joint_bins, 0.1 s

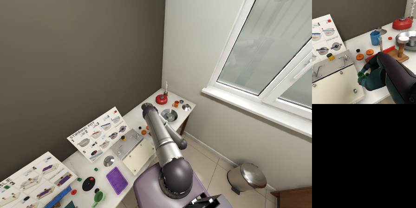R joints 8 96 -35 112 -43 -103 72, 382 -82 108, 22 73 -65, 96 -29 0, 7, tips 15 31 125, 16 61 125, 7 45 63, -10 42 56, -22 42 51. Torso joints 900. Base. Camera 15 116 988, 63 -32 -71, -46 -89 0

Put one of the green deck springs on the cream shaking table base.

134 128 131 126 124 131 123 0 128 128 128 128 128 128 128 128 128 128 128 128 128 128 128 128 128 128 128
